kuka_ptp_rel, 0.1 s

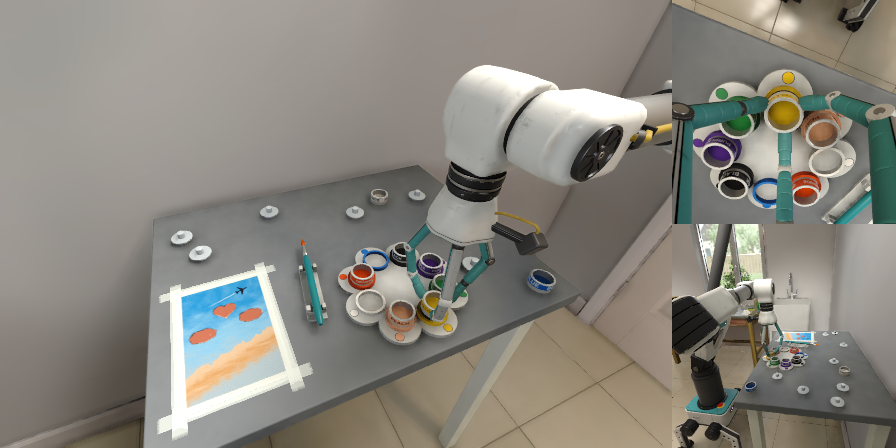R joints 143 45 -83 137 123 -94 14, 477 -95 40, 0 0 -100, 16 99 0, 34, tips 0 -24 198, 21 11 199, -19 12 199. Torso joints 73. Base. Camera 244 174 441, 72 -31 -62, -39 -92 1

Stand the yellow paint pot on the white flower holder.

PTP_REL {A1 -0.33, A2 0.03, A3 -0.20, A4 0.20, A5 -0.47, A6 0.18, A7 0.05}
GRIP(18.6)
